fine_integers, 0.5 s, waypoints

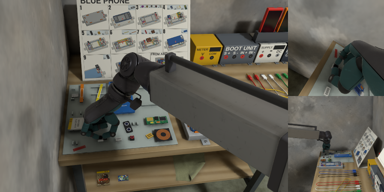R 690 -371 25, -12 16 -98, 92 40 -5, 0, tips 18 36 104, 19 59 104, 7 33 77, -8 29 70, -17 31 61. Base. Camera 487 56 588, 15 -74 -65, -97 -25 6
69036,-37141,2470,-16219,-24638,-1035,0,1810,3577,10401,1931,5909,10380,650,3276,7709,-824,2891,6996,-1696,3078,6146,0,0,0

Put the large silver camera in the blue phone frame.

65244,-41810,5802,-19687,-22084,-1395,0,1839,3858,10190,1905,5627,10216,648,3271,7580,-841,2865,6884,-1684,3076,6122,9,13,0
